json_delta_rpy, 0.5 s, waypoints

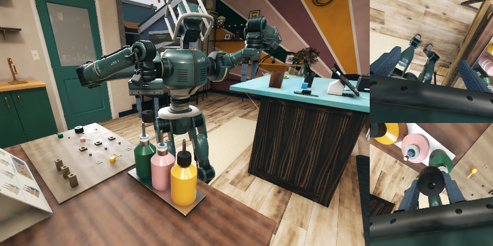R 427 -327 1090, -1 1 -100, -30 -95 -1, 45. L 401 142 1194, 0 0 -100, 47 -88 0, 110. Base. Camera 1031 -466 1307, -84 39 -38, 42 91 2

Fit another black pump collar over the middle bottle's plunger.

{"right": {"position": {"x": 25.0, "y": 30.6, "z": -8.2}, "rotation": {"roll": 0.3, "pitch": -0.4, "yaw": 21.9}, "grip": 0.33}, "left": {"position": {"x": 0.1, "y": -0.1, "z": 0.2}}}
